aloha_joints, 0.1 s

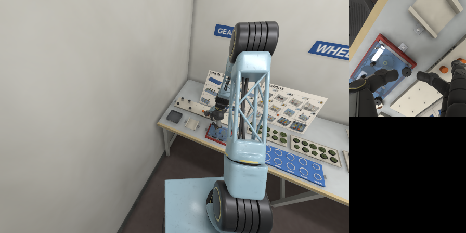R joints 8 47 -7 113 16 20 -37, 647 -140 45, 3 0 -100, 99 16 3, 41, tips 0 -33 158, 30 112 167, 0 31 160, -30 113 166. Torso joints 599. Base. Camera 16 199 930, 63 -3 -78, -5 -100 0
[0.137, 0.814, -0.123, 1.969, 0.282, 0.347, -0.642, 0.27, 0.000, -0.033, 0.158, 0.030, 0.112, 0.167, 0.000, 0.031, 0.160, -0.030, 0.113, 0.166, 0.599, 0.000, 0.000, 0.000]

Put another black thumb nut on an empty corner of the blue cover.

[0.123, 0.809, -0.109, 1.937, 0.237, 0.380, -0.689, 0.27, 0.000, -0.033, 0.158, 0.030, 0.123, 0.159, 0.000, 0.031, 0.160, -0.030, 0.124, 0.158, 0.599, 0.000, 0.000, 0.000]
